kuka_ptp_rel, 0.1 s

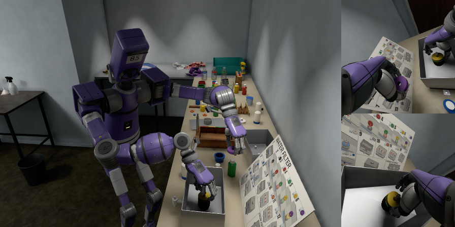R joints 96 13 -70 79 37 -80 57, 631 13 132, 1 0 -100, 100 5 1, 55, tips 15 12 125, 24 81 126, 6 81 125, -10 41 64. L joints 99 49 -57 95 64 -78 25, 601 213 232, 0 1 -100, -96 26 1, 41, tips 15 -19 124, 24 -75 125, 6 -75 125, -10 -43 56. Torso joints 435. Base. Camera 1137 -498 818, -73 53 -43, 60 80 -4

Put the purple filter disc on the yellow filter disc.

R: PTP_REL {A1 1.78, A2 2.07, A3 0.73, A4 2.73, A5 2.27, A6 -2.13, A7 -0.25}
R: GRIP(54.7)
L: PTP_REL {A1 -0.13, A2 -0.07, A3 -0.09, A4 0.00, A5 -0.11, A6 0.07, A7 0.08}
L: GRIP(25.6)
SET_torso({t1 0.9})
